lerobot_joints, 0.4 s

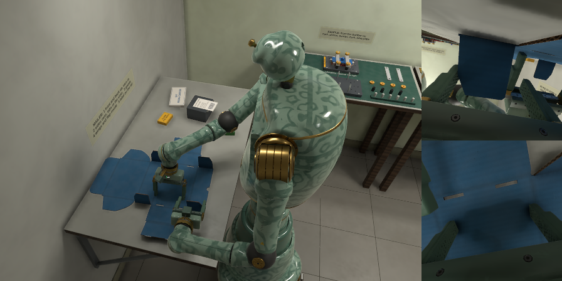R joints 39 -8 -52 62 63 -95 -16, 421 90 17, -2 31 -95, 100 5 0, 110. L joints -5 23 -7 91 128 -94 110, 311 128 55, 5 -96 -26, 100 5 1, 90. Torso joints 408. Base. Camera 85 824 1145, 15 -69 -71, -98 -22 1
{"right_j1.pos": 39.3, "right_j2.pos": -8.5, "right_j3.pos": -51.9, "right_j4.pos": 62.3, "right_j5.pos": 63.4, "right_j6.pos": -94.7, "right_j7.pos": -16.1, "right_grip.pos": 100, "left_j1.pos": -4.6, "left_j2.pos": 23.2, "left_j3.pos": -6.7, "left_j4.pos": 90.9, "left_j5.pos": 127.5, "left_j6.pos": -93.6, "left_j7.pos": 110.2, "left_grip.pos": 82, "t1.pos": 408.5, "forward.pos": 0.0, "left.pos": 0.0, "turn_left.pos": 0.0}

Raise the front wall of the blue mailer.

{"right_j1.pos": 39.3, "right_j2.pos": -8.7, "right_j3.pos": -52.0, "right_j4.pos": 60.7, "right_j5.pos": 63.1, "right_j6.pos": -93.7, "right_j7.pos": -17.1, "right_grip.pos": 100, "left_j1.pos": 1.2, "left_j2.pos": 25.0, "left_j3.pos": -8.5, "left_j4.pos": 90.2, "left_j5.pos": 129.0, "left_j6.pos": -93.5, "left_j7.pos": 114.6, "left_grip.pos": 82, "t1.pos": 407.7, "forward.pos": 0.0, "left.pos": 0.1, "turn_left.pos": 0.0}
